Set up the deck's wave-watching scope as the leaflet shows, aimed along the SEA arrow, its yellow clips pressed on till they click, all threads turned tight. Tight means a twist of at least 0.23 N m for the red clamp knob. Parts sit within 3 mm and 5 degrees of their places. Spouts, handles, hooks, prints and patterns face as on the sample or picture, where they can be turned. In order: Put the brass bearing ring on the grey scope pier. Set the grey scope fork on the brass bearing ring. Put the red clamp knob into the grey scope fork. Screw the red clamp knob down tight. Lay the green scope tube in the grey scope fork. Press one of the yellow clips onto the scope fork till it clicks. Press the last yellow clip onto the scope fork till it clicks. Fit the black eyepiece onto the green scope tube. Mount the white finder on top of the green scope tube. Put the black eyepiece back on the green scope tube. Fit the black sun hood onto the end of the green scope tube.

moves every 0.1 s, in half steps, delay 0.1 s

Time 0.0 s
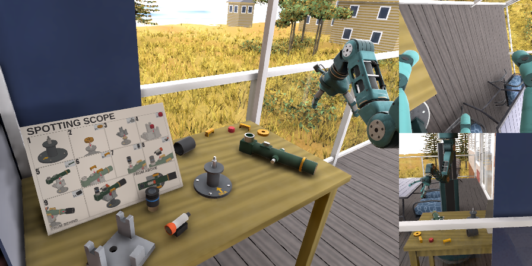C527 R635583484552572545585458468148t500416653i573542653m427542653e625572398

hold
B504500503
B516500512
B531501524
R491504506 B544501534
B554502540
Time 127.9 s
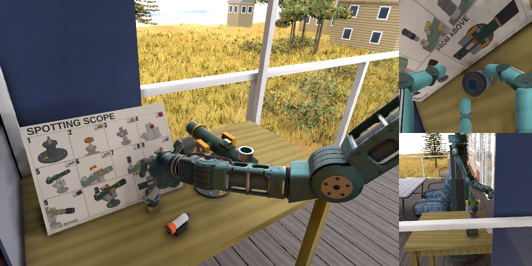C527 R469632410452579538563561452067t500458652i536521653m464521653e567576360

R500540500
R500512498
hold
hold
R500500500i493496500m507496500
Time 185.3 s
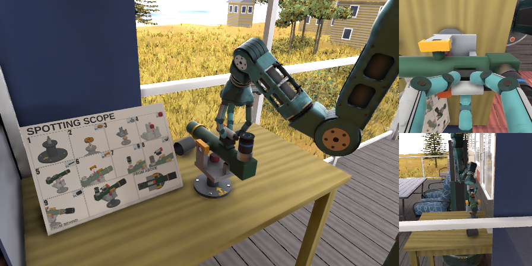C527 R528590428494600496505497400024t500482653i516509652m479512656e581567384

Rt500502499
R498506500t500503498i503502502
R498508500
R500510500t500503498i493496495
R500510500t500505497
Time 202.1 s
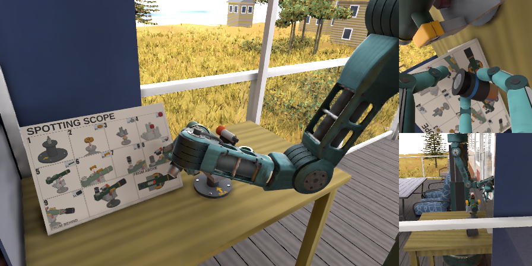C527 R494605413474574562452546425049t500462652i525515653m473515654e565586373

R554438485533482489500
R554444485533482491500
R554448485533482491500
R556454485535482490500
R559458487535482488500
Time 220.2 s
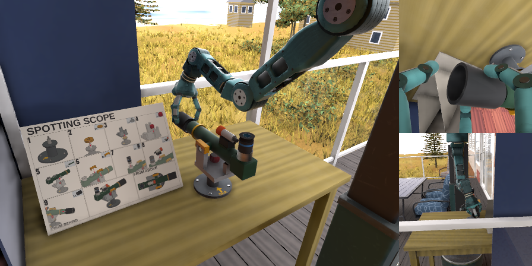C527 R489609485493590458560470426073t500446653i535520653m466520653e543567445

R505498493
R508498487502502502500
R510500484
R510500486
R508500489
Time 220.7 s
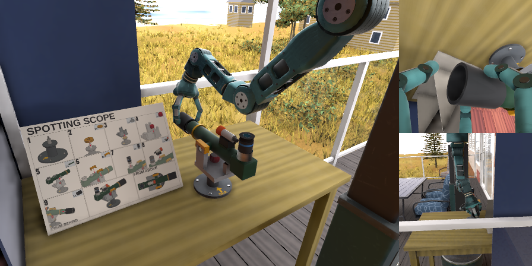C527 R490608482492591459559471425073t500446652i535520653m466520653e545570443

R506500489
hold
hold
R501500496
hold
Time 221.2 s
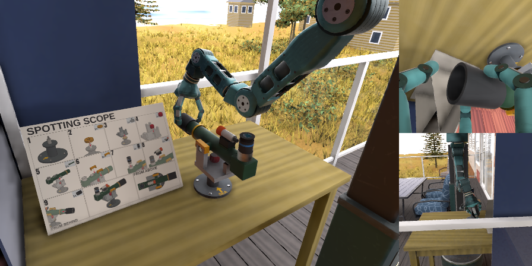C527 R491608481492591459559471425073t500446653i535520653m466520653e545571442

R503500493
R508500487
R511500480
R513502478498500498500
R513502478i494496499m505497499
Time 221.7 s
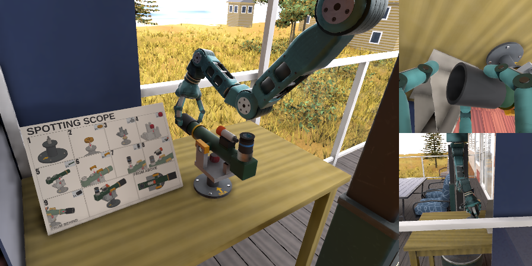C527 R492608480491591459559472425073t500446652i535520653m466520653e546572441

R513502478i490494499m508495498
R511500480i486492498m512493497
R509500482i483490496m516491495
R508500485i481489495m519489494
R506502487i480488494m520488494
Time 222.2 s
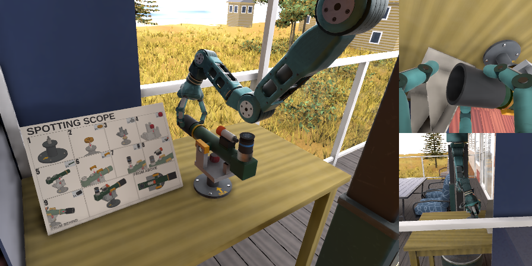C527 R494608477492591459559471425073t500446653i535520654m465520653e548575438

R504502489
hold
hold
R504500489
R508500485
R509502482
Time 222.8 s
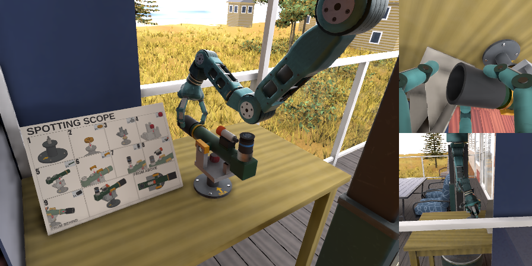C527 R495608476492591459559471425073t500446652i534520654m466520653e548575437

R509502482
R507500483
R508500485
R508502485
R508502485
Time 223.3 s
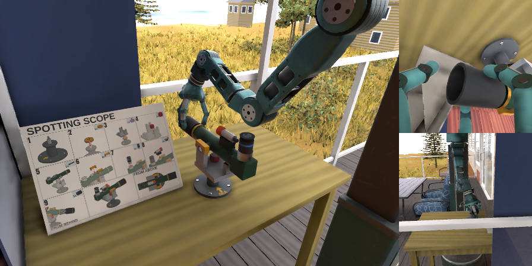C527 R496608474492591459559471425073t500446653i534520654m466520653e549576436

hold
R506500487
hold
hold
hold
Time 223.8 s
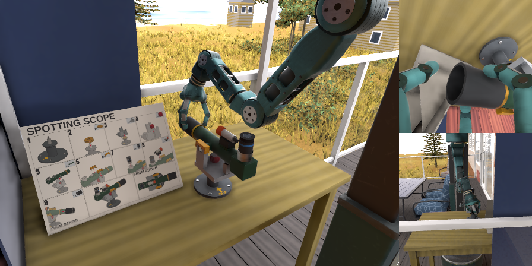C527 R497608473492591459559471425073t500446653i534520654m466520653e550577435

hold
R504502489
hold
R506500487
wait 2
R503500493
R499500496
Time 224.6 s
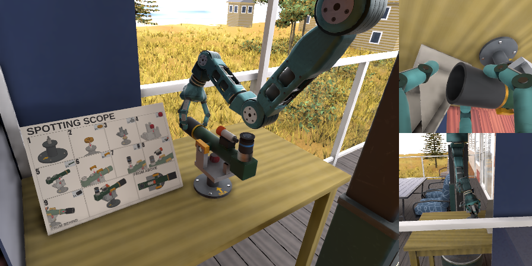C527 R497608472492591459559471425072t500446652i535520654m466520653e550577435

R500500498
hold
hold
Ri517510500m484509500
Ri519511500m481511500
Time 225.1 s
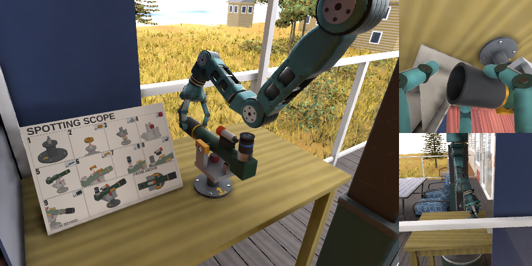C527 R497608473492591458559471425074t500446652i536521654m465520653e550577435

Ri521512500m479512500
R500500498i510506498m489506498
Ri498499499m501499499
Ri493496499m506497499
Rm506497500
